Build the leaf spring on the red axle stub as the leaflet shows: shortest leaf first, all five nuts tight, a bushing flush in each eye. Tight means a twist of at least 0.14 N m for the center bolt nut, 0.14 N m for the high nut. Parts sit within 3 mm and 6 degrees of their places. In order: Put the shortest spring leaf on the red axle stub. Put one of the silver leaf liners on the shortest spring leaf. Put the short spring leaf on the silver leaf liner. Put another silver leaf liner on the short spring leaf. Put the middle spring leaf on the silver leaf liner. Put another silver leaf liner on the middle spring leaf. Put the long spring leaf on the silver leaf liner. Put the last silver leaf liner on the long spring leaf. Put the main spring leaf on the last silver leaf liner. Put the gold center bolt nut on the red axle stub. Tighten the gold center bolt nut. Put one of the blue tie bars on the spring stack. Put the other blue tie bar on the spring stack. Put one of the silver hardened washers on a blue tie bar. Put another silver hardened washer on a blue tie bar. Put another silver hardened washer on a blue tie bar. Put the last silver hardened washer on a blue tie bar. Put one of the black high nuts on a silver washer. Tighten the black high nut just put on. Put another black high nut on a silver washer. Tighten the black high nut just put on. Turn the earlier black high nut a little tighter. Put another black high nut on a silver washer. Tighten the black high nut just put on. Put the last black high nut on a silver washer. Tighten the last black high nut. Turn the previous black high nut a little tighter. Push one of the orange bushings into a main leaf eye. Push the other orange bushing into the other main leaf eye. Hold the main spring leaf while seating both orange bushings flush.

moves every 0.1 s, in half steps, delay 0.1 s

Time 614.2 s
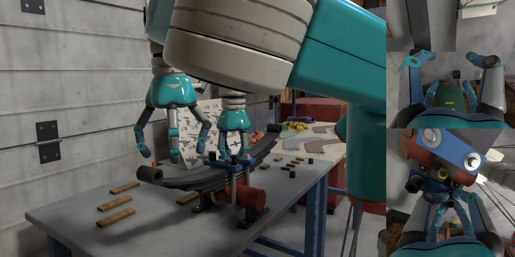C510 R524552435500600501555501416013t500488622i513500623m500514622r486500623e572497489 L489531374500600500600500510077t500545623i545500623m500455623r455500623e507490305

hold
hold
R502498499
hold
Ri470501477r530501478
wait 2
Rt500513493i483501491m500483491r517501491
Rt500501500i499500500m500499500r501500500
Rt500499500i501500500m500501500r499500500
Rt500497500i502500500m500502500r498500500
R502500499t500497499i503500499m500503499r497500499
Rt500493500i507500500m500506500r494500500
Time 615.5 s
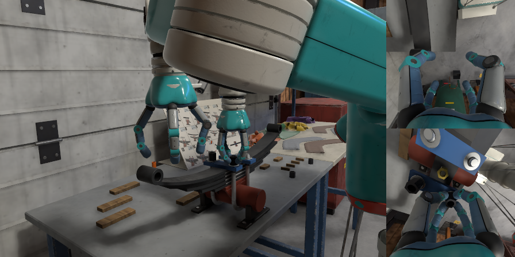C510 R524552435500600501554501416019t500485623i516500624m500517623r483500623e572497489 L489531374500600500600500510077t500545623i545500623m500455623r455500623e507490305

Ri508500499m500506500r494500500
Ri505500500r496500501
Rt500498500
hold
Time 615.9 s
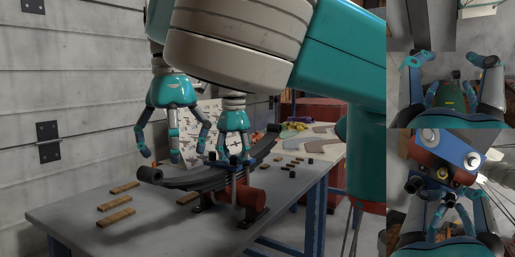C510 R524552435500600501554501416030t500479623i522500623m500522623r478500623e572498489 L489531374500600500600500510077t500545623i545500623m500455623r455500623e507490305

R502486499500482500500
R502466499500452500500
R494462505501426502500
R481474518501410502500
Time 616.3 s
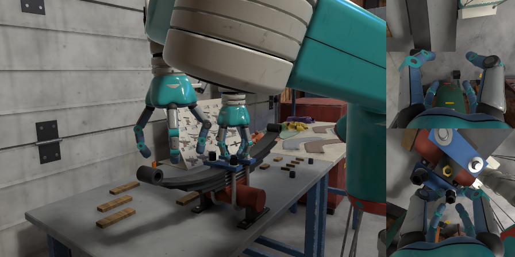C510 R523547436500600501578501438032t500478623i523500623m500523623r477500624e572495489 L489531374500600500600500510077t500545623i545500623m500455623r455500623e507490305

R472488526500402500500
R466494528500398500500
R464496529500396500500
R464496529500398500500
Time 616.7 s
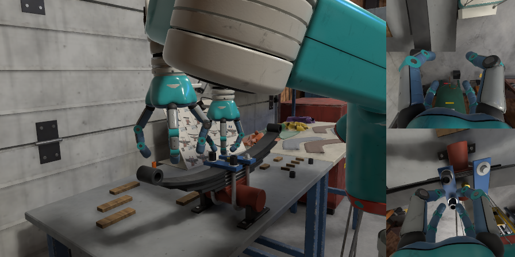C510 R517546441500600501600500499032t500478623i523500623m500523623r477500624e572495489 L489531374500600500600500510077t500545623i545500623m500455623r455500623e507490305

R469504525501398502500
R480518516501400502500
R491524508501414502500
R498522501500440500500
